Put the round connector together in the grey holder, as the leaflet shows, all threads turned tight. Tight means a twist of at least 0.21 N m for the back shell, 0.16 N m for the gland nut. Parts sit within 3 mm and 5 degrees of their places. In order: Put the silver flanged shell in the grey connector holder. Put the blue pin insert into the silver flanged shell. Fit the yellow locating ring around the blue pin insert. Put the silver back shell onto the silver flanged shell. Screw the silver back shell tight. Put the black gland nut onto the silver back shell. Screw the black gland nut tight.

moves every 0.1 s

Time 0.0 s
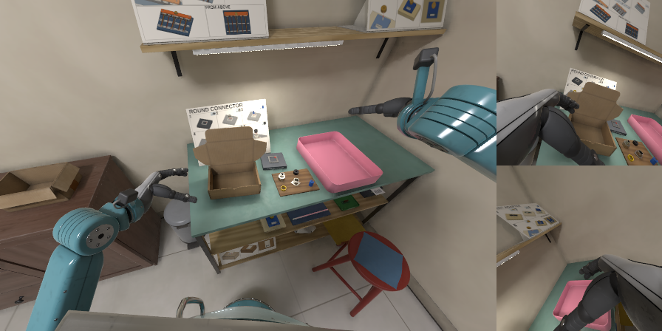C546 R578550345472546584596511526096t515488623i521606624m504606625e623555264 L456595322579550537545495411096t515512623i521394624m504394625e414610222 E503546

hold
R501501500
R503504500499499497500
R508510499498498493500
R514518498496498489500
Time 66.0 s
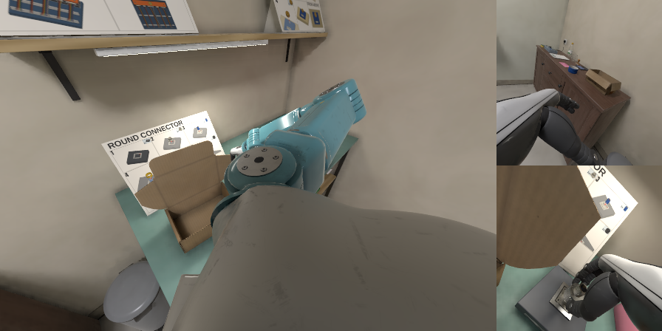C540 R488625398496600502439496579027t515526624i524569625m506569624e553535346 L412604186469552579590489542096t515512623i521394624m504394625e512612143 E414539

R500500500500500499500t500499500i500502500m500502500
R499499500499499498500t500498500i500502500m500502500
R499499501499492497500t500497500i500504500m500504500
R499500501499486498500i500502500m500503500
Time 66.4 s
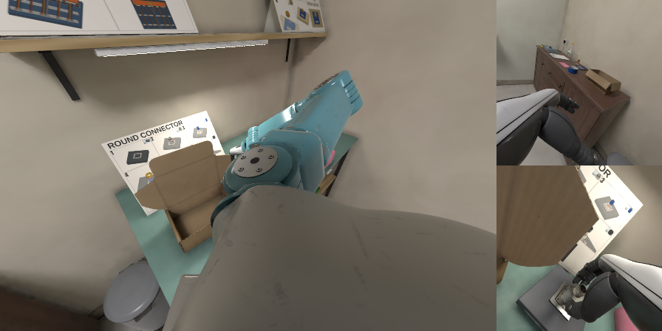C540 R488625398499600501433499574033t514524624i524572625m506572624e550531348 L412604186469552579590489542096t515512623i521394624m504394625e512612143 E414539

R500500501500483499500t500497500m500501500
R500499501500482499500
R500499501500481499500t501498501m500500501
R499501500500479500500i500501501m500501501
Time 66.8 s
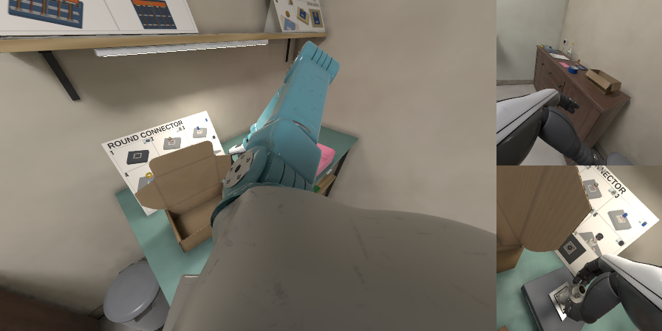C540 R488624399500600501415500553036t515521624i524572625m507573625e534519354 L412604186469552579590489542096t515512623i521394624m504394625e512612143 E414539

R500501499500479500500e476497508
R501501499500479500500
R500500500500473500500
R499500501500460500500
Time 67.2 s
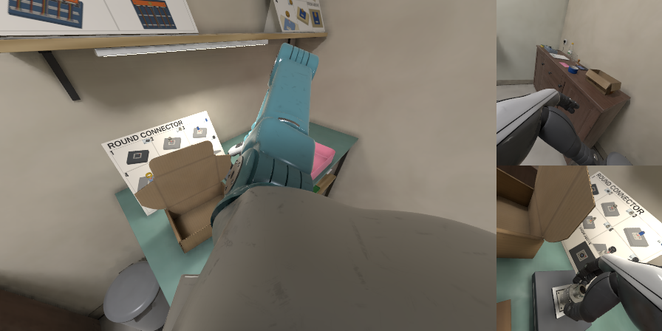C540 R487624399500600501401499516037t515521625i524573626m506573625e525519357 L412604186469552579590489542096t515512623i521394624m504394625e512612144 E414539

R499501501499450500500
R501501500499446499500
R501500499500445499500
R500500500500445500500
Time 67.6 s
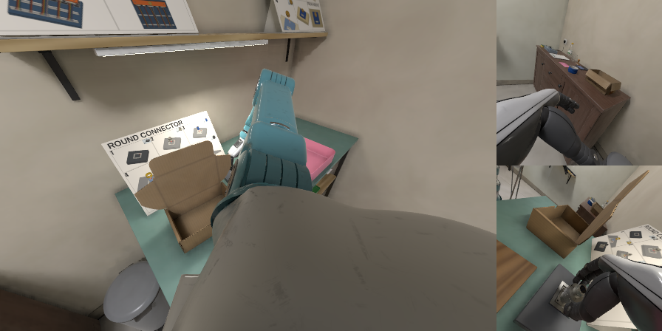C540 R488624399500600501421500439037t515521625i524573626m506573625e516531362 L412604186469552579590489542096t515512623i521394624m504394625e512612143 E414539

R499500500500445500500
R499501500500445500500
R499500500500445500500
R499500500500445499500
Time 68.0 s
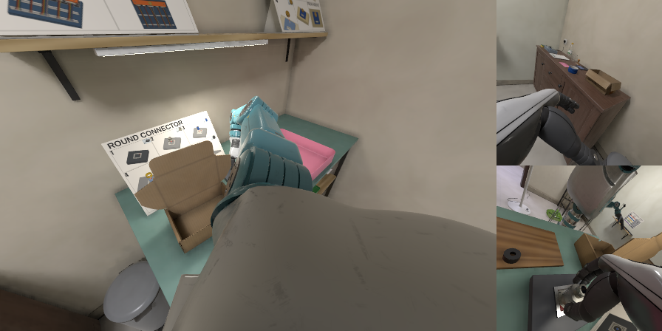C540 R488625399500600500491500400037t515521625i524573626m506573625e506549363 L412604186469552579590489542096t515512623i521394624m504394625e512612143 E414539

R498500500500445499500
R498500500500445500500
R498499500500444500500
R498499501501444500500
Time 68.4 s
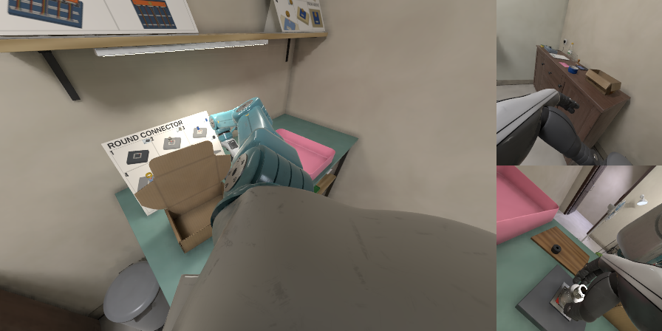C540 R488625399501600500568500427037t515521625i524573626m506573625e503550363 L412604186469552579590489542096t515512623i521394624m504394625e512612143 E414539

R498500500500445501500
R499500500500445500500
R500499500500449500500
R500500499500459500500
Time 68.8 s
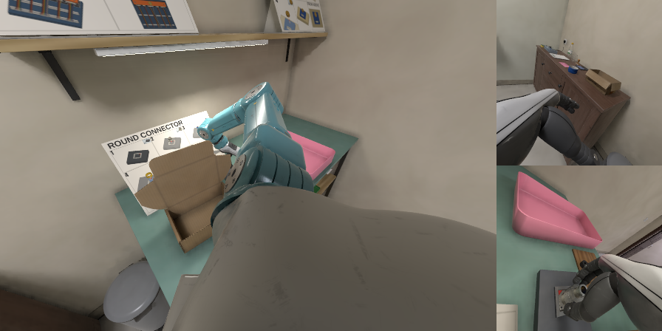C540 R487624399500600500600500496037t515521625i524573626m506573625e510540363 L412604186469552579590489542096t515512623i521394624m504394625e512612143 E414539

R500500499500471500500e512489499
R499500499500486500500
R499500500
hold
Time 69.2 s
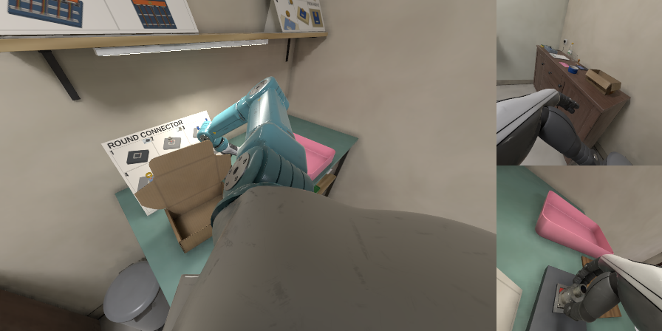C540 R487624399500600500599499515037t515521625i524573626m506573625e513537363 L412604186469552579590489542096t515512623i521394624m504394625e512612143 E414539

hold
Rt500506500i500494500m500495500
Ri500493500
Rt500506500i500493500m500495500
Rt500502500i499498500
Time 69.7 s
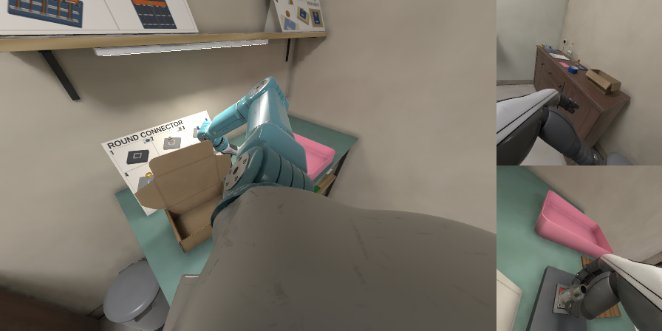C540 R487624399500600500599500515028t515525625i524568626m506569626e513537363 L412604186469552579590489542096t515512623i521394624m504394625e512612143 E414539

Rt501510497i499494498m500496498
Rt502521493i498489496m499491496
R500500500500504500500t502524492i498488496m499489496
R500501500500515500500
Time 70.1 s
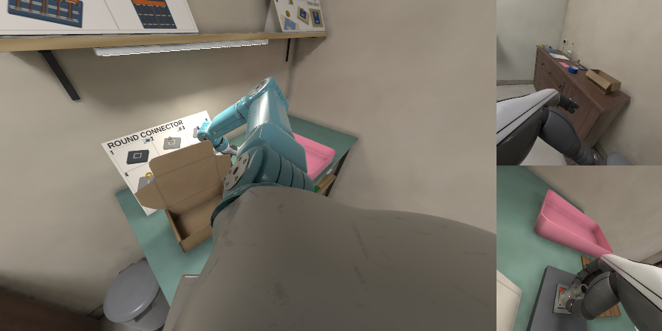C540 R487624399500600500599500513024t515528624i524567625m506568625e512537363 L412604186469552579590489542096t515512623i521394624m504394625e512612143 E414539

R500501500500528501500t502524492i498487496m500489496
R500502500500540500500t503523492
R500502500500548500500
R500502500500551500500t503522493i498488497
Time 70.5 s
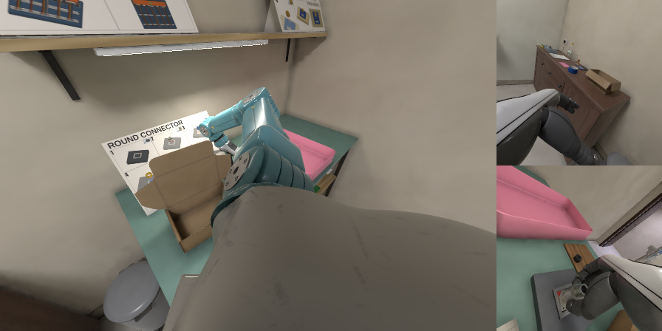C540 R487625399500600500591500458024t515528624i524566625m506567625e507544363 L412604186469552579590489542096t515512623i521394624m504394625e512612143 E414539

R500502500500552500500
R500502500500551500500t502521493m500490497
R500502500500551500500t502520494i499489497m500491497
R500502500500551500500t502519494
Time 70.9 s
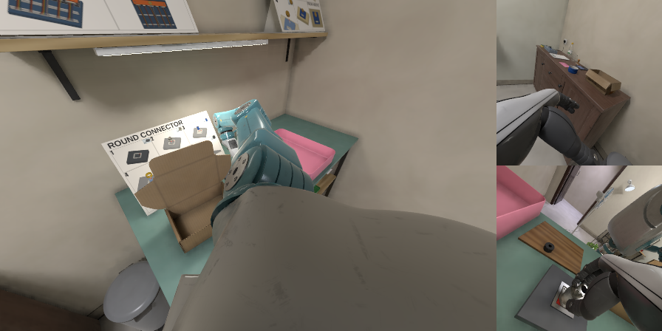C540 R488625399500600500536500407024t515528624i524566625m506567625e502552362 L412604186469552579590489542096t515512623i521394624m504394625e512612143 E414539

R500503500500551500500i498490497
R500502500500551500500t502518495m500492498
R500502500500551500500
R499502500500552500500t502519494m500491497
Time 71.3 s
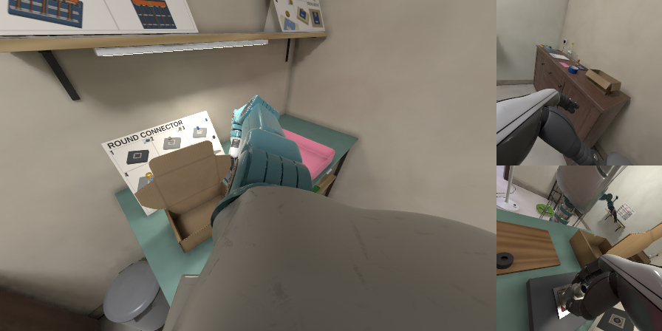C540 R487625399500600500461500408025t515527624i524567625m506567625e508546363 L412604186469552579590489542096t515512623i521394624m504394625e512612143 E414539

R499502500500552500500
R500502500501552501500e517458496
R500502501501552501500
R500502500500552500500t500521493i499489497
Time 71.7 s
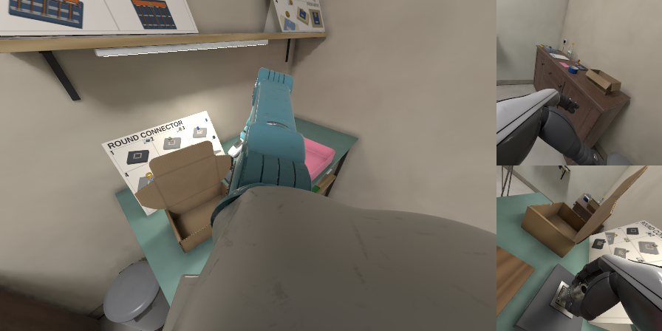C540 R487625399500600500408500462024t516527624i524566625m506567625e515529362 L412604186469552579590489542096t515512623i521394624m504394625e512612144 E414539

R500502500500552500500t500522493
R500502501500551500500
R500502501500547500500
R500502500500539500500
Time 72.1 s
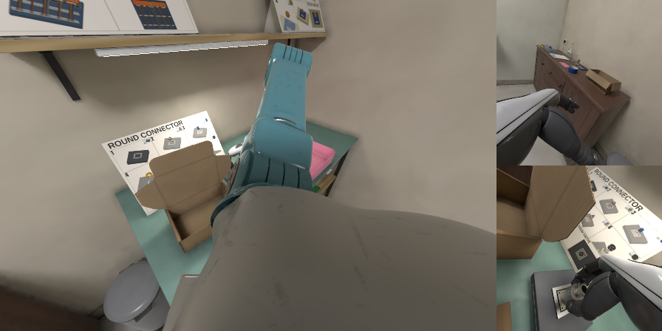C540 R487625399500600500406500535024t515527624i525566625m507567625e523518357 L412604186469552579590489542096t515512623i521394624m504394625e512612144 E414539

R500502499500527500500
R500502499500513500500
Rt502521494
hold
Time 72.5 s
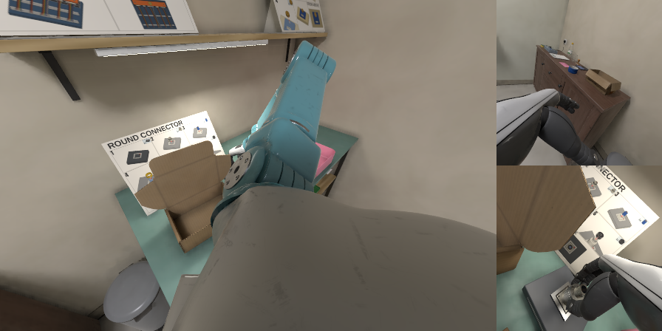C540 R487625398500600500419500558024t514527624i525566625m507567625e533518354 L412604186469552579590489542096t515512623i521394624m504394625e512612144 E414539

hold
Rt502513497i498494499m500495499
R500501501t500502500i500499500m500499500
R500500501t500499500i500501500m500501500
Rt500499500i500501500m500501500
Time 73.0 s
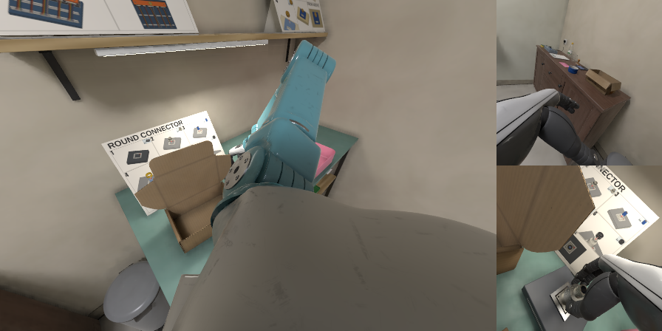C540 R488625399500600500418500558028t514525624i525567625m507568625e533518354 L412604186469552579590489542096t515512623i521394624m504394625e512612143 E414539

R500500500t500499500i500502500m500502500
R500499500500498500500t500498500i500503500m500503500
R500498501500488500500t500495500i500506500m500505500
R499499501501476500500t501496500i499505500m500503500
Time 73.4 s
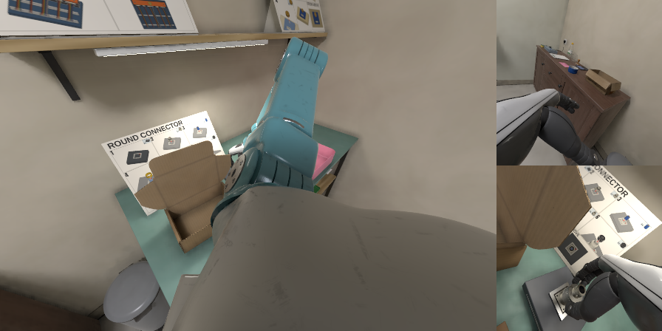C540 R488624399500600501412500547035t514522624i525572626m507572625e528517355 L412604186469552579590489542096t515512623i521394624m504394625e512612143 E414539

R499501500500463500500i499503500
R499501500500453500500
R501501499499449499500
R501501499499449499500
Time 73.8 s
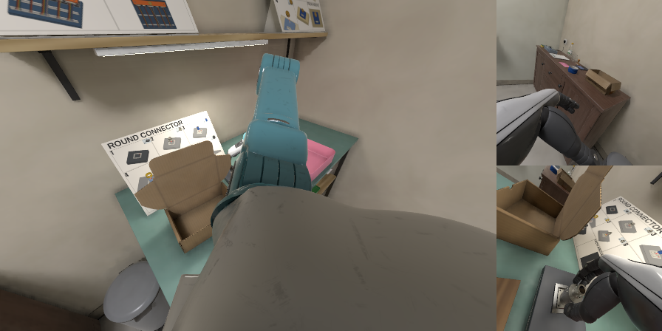C540 R487624399500600500402500480038t515520624i524573626m507573625e517523360 L412604186469552579590489542096t515512623i521394624m504394625e512612143 E414539

R501501499500449500500
R500500500500449500500
R500500501500449500500
R499500500500449500500
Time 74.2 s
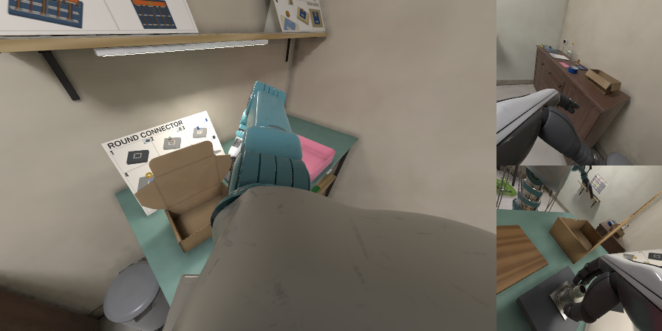C540 R487625399499600500444500417038t515520624i524573626m507573625e511539363 L412604186469552579590489542096t515512623i521394624m504394625e512612143 E414539

R500501500500449499500
R500500501500450499500
R499500500500450499500
R498500500500449500500
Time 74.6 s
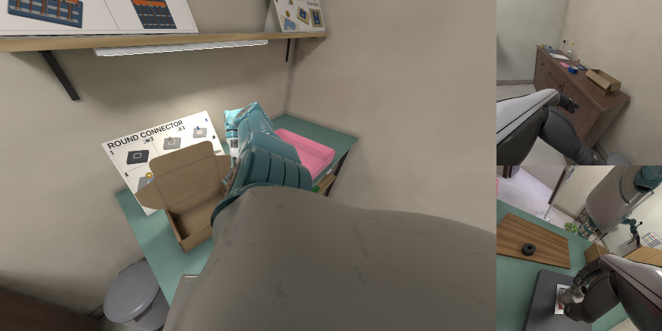C540 R488625399500600499516500401038t515520624i524574626m507573625e503553362 L412604186469552579590489542096t515512623i521394624m504394625e512612143 E414539

R498499500501448500500
R499499500501448500500
R500499500500449500500
R499500500500449500500
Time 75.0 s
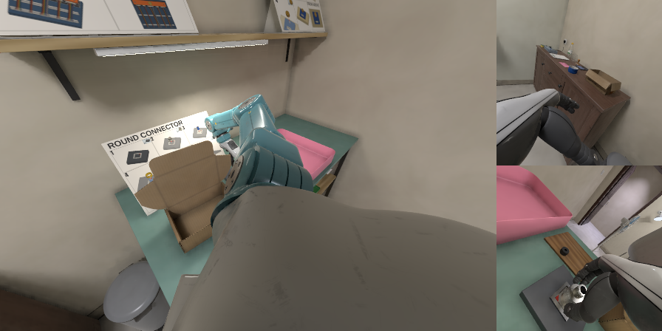C540 R487625399500600500581500441038t515520624i524574626m507573625e505548363 L412604186469552579590489542096t515512623i521394624m504394625e512612143 E414539

R499500500500449500500
R500500500500451500500
R500500499500459500500e515481499
R500500499500470500500
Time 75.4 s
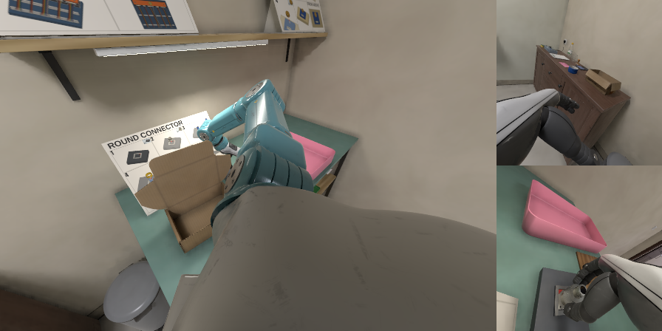C540 R487625399500600500600500505038t515520624i524573626m507573625e510539363 L412604186469552579590489542096t515512623i521394624m504394625e512612143 E414539

R499500500500484501500
hold
hold
R500500500500500500500t500504500i500497500m500497500
Rt500506500i500494500m500495500
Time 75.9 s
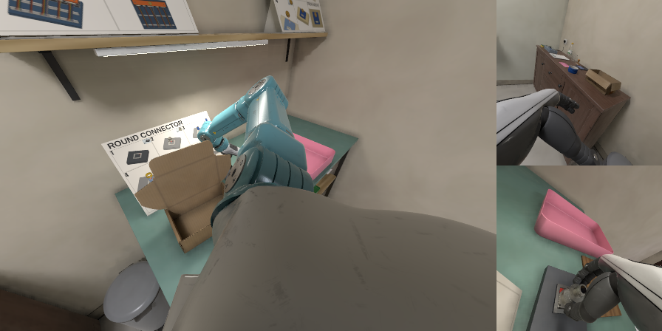C540 R487625399500600500599500514035t515522624i524572626m507572625e512537363 L412604186469552579590489542096t515512623i521394624m504394625e512612143 E414539

Rm500495500
Rt500505500i500494500m500495500
Rt500505499i499497499m500497499
Rt502519494i498491497m499491496
R499500500500502500500t503530488i498486495m499486494
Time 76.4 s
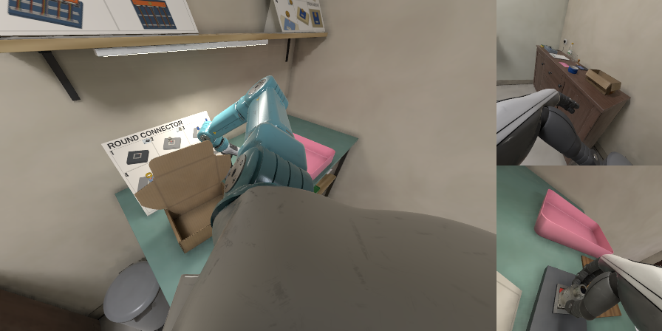C540 R487625399500600500599500514026t515526624i524567625m507568625e512537363 L412604186469552579590489542096t515512623i521394624m504394625e512612143 E414539

R500501500500512500500t503529489
R500501500500524500500i498485496m500486495
R500502500500537500500
R500502500500547500500t503526491i498486496
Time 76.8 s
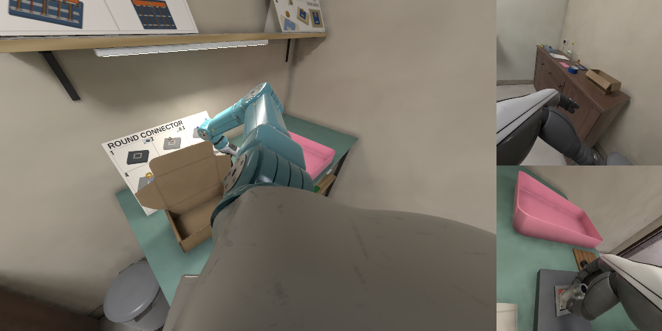C540 R487625399500600500598500480024t514528624i524566625m507568625e509541363 L412604186469552579590489542096t515512623i521394624m504394625e512612144 E414539

R500502500500550500500t503523492i498488496m499488495
R500503500500551500500t503521493i498489497m499489496
R500502500500552500500t503519494i498491497m499490496
R500502500500552500500t503518495i498491498m500491497
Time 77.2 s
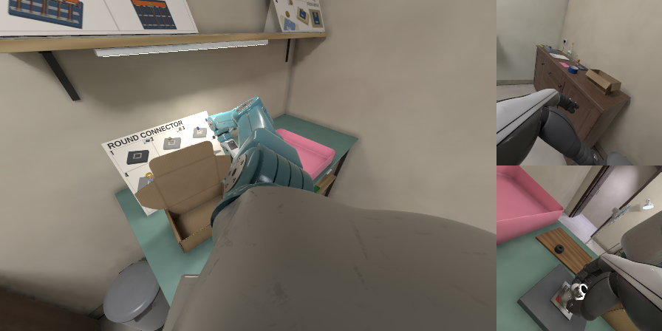C540 R487625399500600500557500418024t514528624i524566625m506567625e503550363 L412604186469552579590489542096t515512623i521394624m504394625e512612144 E414539

R500502500500551500500
R500502500500551500500
R500503500500550500500
R500502500500549500500t503520494i499490497
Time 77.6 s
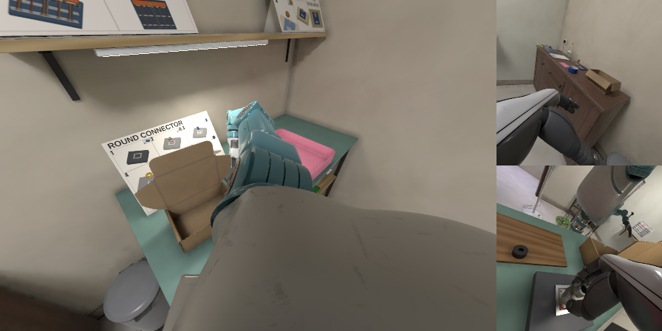C540 R487625399500600500485500401025t515527624i524566625m506567625e505551363 L412604186469552579590489542096t515512623i521394624m504394625e512612144 E414539

R499502500500550501500t503521494m500490497
R499502500500551501500
R500502500500552500500i498490497
R500502500500553500500e514461495
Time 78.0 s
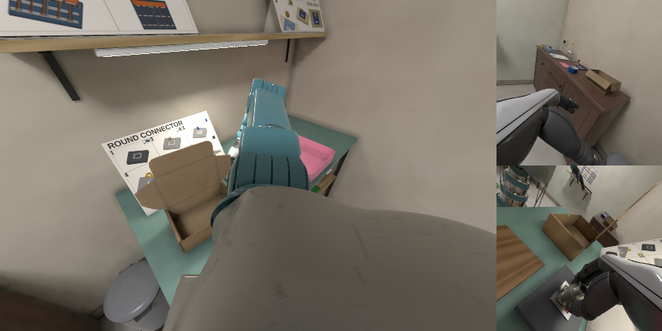C540 R487625399500600500421500438024t515527624i525566625m507567625e511534363 L412604186469552579590489542096t515512623i521394624m504394625e512612144 E414539

R500502500500552500500
R500502500500552500500
R500502501500552500500
R500502501500551500500
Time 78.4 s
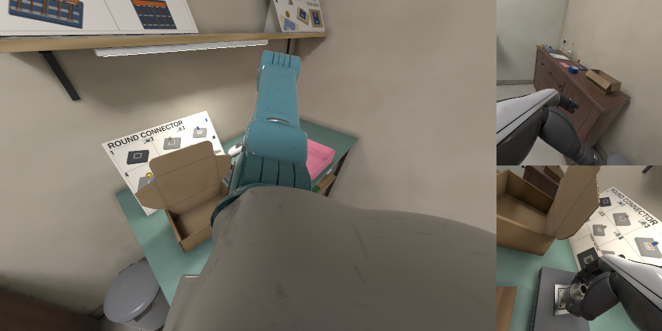C540 R487625399500600500401500512024t515527624i525566625m507566625e518520359 L412604186469552579590489542096t515512623i521394624m504394625e512612144 E414539

R500502500500543500500
R500502500500532500500
R500502499500518500500t502520494i498491498m499492497
hold
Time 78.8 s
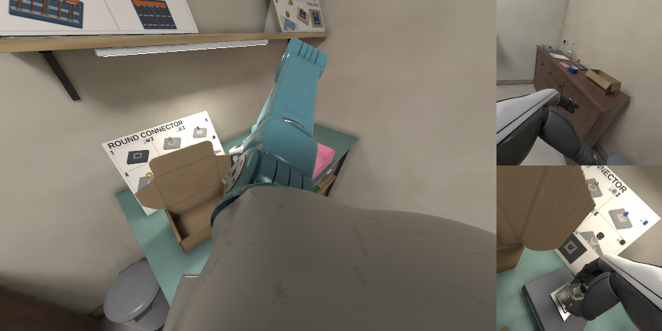C540 R487625399500600500418500558024t515527624i524566625m506566625e529517355 L412604186469552579590489542096t515512623i521394624m504394625e512612144 E414539

hold
R500502500
Rt502516496i498493498m500494498
Rt501506498i499497499m500498499
R500501500t500499500i500501500m500501500
Rt500499500m500501500
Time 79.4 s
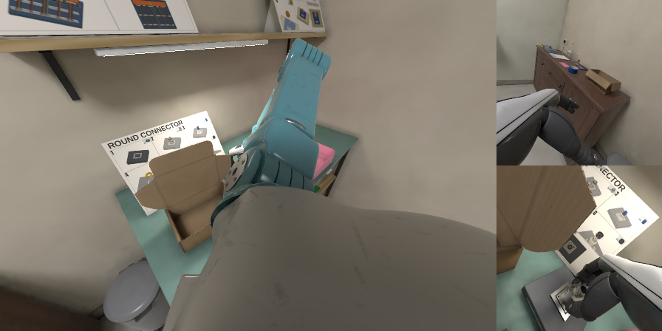C540 R487625399500600500419500558027t515525624i524567625m506568625e530517355 L412604186469552579590489542096t515512623i521394624m504394625e512612143 E414539

R501500500t500499500i500502500m500502500
R500499500t500498500i500502500m500502500
R500498500500499500500t500495500i500505500m500505500
R500499501500490500500t500496500i500505500
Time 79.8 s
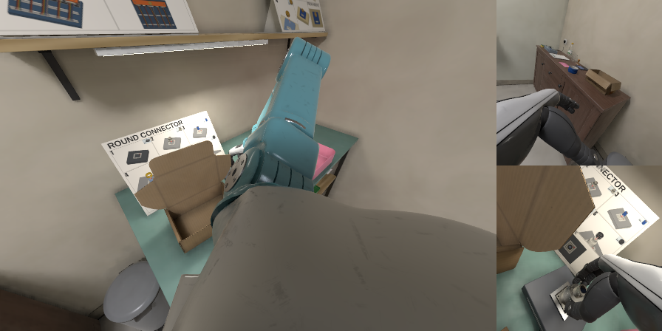C540 R488625399500600500417499556034t515522624i524571625m506572625e530517355 L412604186469552579590489542096t515512623i521394624m504394625e512612143 E414539

R499500501500477500500
R499501500500464500500i500501500
R500500500500454500500m501500500
R501501499500449500500
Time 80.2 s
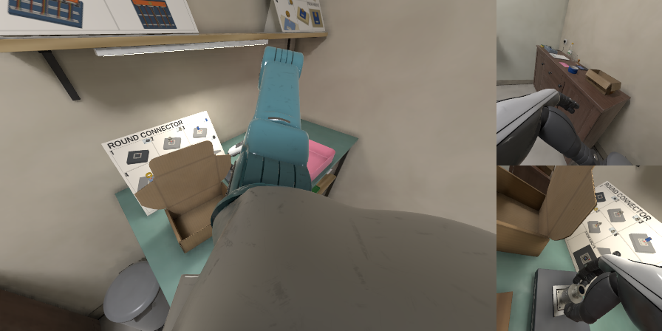C540 R487625399499600501400499501038t515520624i524573625m506573625e518519359 L412604186469552579590489542096t515512623i521394624m504394625e512612143 E414539

R500501499499449499500
R500501499499449499500
R500500500500449500500
R500500500500449500500
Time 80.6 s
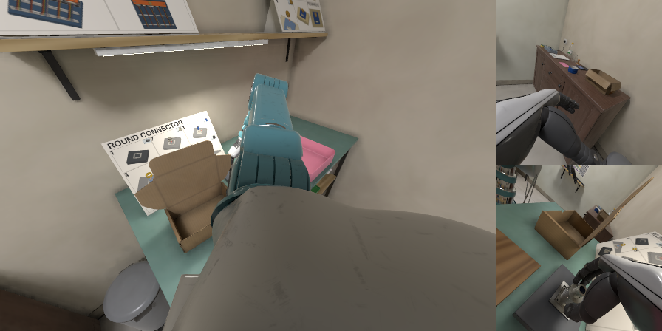C540 R487625399499600500428500431038t515520624i524573625m507573625e512534362 L412604186469552579590489542096t515512623i521394624m504394625e512612143 E414539

R500500500500449500500
R500500501500450500500
R500500501500451499500
R500501500501451499500
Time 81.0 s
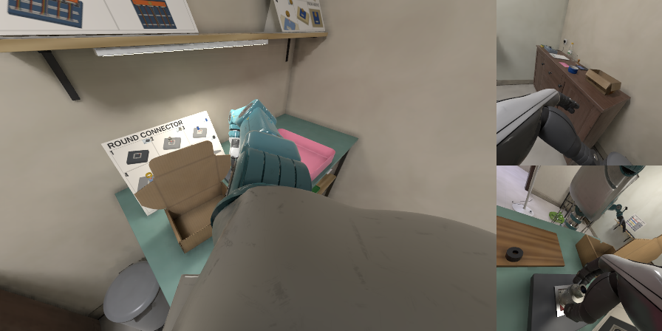C540 R488625399500600500494500400038t515520624i524573625m507573625e506551362 L412604186469552579590489542096t515512623i521394624m504394625e512612143 E414539

R499500500501449500500
R498499500500448500500
R498500500500448500500
R498500500501449500500
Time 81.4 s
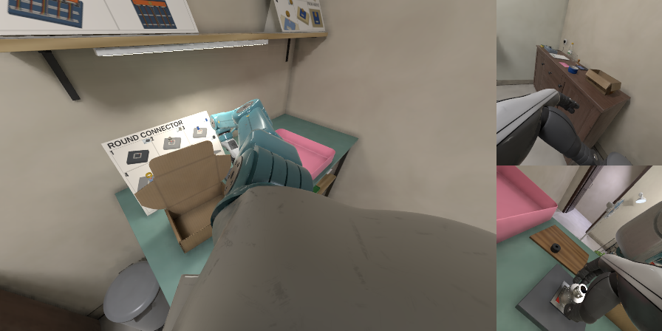C540 R487625399500600500565500424038t515520624i524573625m507573625e503551362 L412604186469552579590489542096t515512623i521394624m504394625e512612143 E414539

R499499500501449500500
R500499500500449500500
R500500500500450500500
R500500499500457500500
